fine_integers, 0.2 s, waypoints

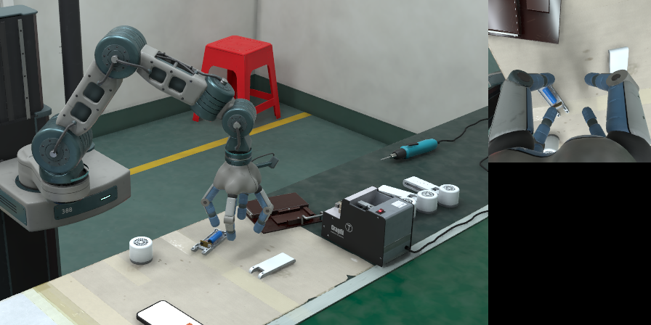R 525 222 66, 0 0 -100, 56 -83 0, 79, tips 0 -49 157, 49 0 157, 0 49 157, -49 0 157. Camera 1705 -871 964, -66 62 -42, 68 74 3
52493,22232,6642,30020,9251,38,7928,0,-4898,15748,4931,0,15736,0,4930,15735,-4928,0,15735

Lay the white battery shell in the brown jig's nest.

50470,21471,6981,29062,11923,33,7997,0,-4923,15752,4995,0,15776,0,4996,15775,-4995,0,15775
